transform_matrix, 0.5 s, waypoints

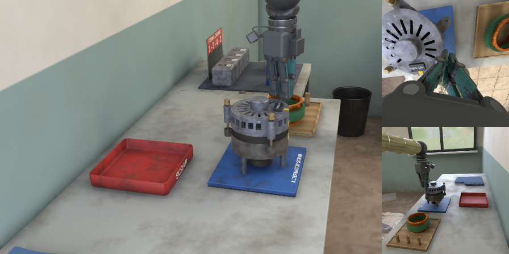R 685 -172 942, 0 -1 -100, -70 -72 0, 3. Camera 893 836 1318, 1 -91 -41, -100 2 -6
matrix: 0.716 -0.698 -0.001 0.685 -0.698 -0.716 -0.005 -0.172 0.003 0.004 -1.000 0.942; gripper: 0.003

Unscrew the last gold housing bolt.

matrix: 0.959 0.284 0.003 0.685 0.284 -0.959 -0.003 -0.173 0.002 0.004 -1.000 0.942; gripper: 0.000
